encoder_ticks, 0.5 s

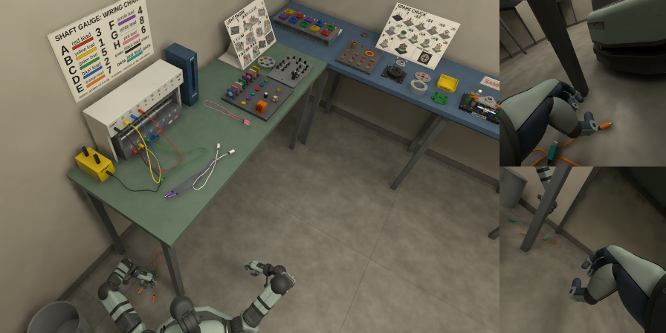R joints 154 33 -45 116 -65 -31 -63, 390 -304 301, 4 42 -91, 67 66 34, 13, tips 14 21 91, 14 58 92, 5 37 63, -8 34 55. L joints 104 40 30 75 21 -70 -112, 417 262 128, -51 -6 -86, -4 100 -5, 14, tips 14 -21 90, 14 -58 92, 5 -37 62, -8 -34 56. Torso joints 7. Base. Camera -254 -68 2106, 60 -15 -79, -14 -99 8
3802,2420,1533,3365,1314,1693,1335,13,14,21,91,14,58,92,5,37,63,-8,34,55,3237,2500,2384,2903,2290,1254,769,14,14,-21,90,14,-58,92,5,-37,62,-8,-34,56,7,0,0,2048

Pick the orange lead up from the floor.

3802,2420,1532,3366,1313,1693,1334,13,14,21,91,14,58,92,5,36,63,-8,34,55,3082,2359,2354,2719,2231,1194,745,13,14,-21,90,14,-58,91,5,-37,63,-8,-33,56,7,0,0,2048
